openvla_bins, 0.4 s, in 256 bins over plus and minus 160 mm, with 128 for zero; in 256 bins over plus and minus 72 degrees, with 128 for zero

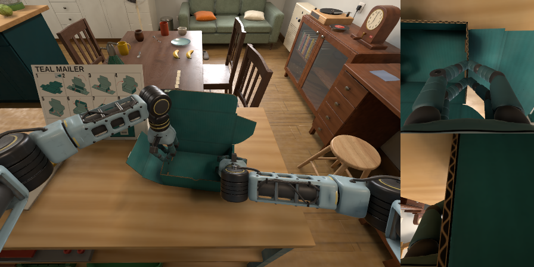R 112 107 657, 13 -6 99, -99 -9 13, 18, tips 18 -13 132, 19 22 132, -19 16 131, -19 -13 132. L -120 73 641, 0 72 69, -99 -8 9, 0, tips 18 6 131, 19 -3 130, -19 -4 129, -19 6 131. Base. Head 0 47. Camera 594, 0 -68 -73

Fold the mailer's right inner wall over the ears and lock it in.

130 127 128 132 130 128 0 128 146 116 128 99 112 128 101 110 128 155 109 128 129 129 128 128 128 0 128 128 128 128 128 128 128 128 128 128 128 128 128 128 128 128 128
